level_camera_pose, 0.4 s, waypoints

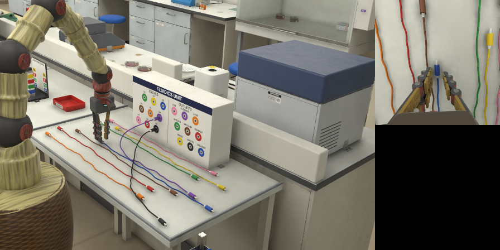R -325 850 1828, -3 100 4, 75 0 66, 25. Base. Camera 889, 2 39 92, 100 -4 0
R419713707497600504575500566025 B500500500

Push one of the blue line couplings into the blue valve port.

R419715707496600504574500567025
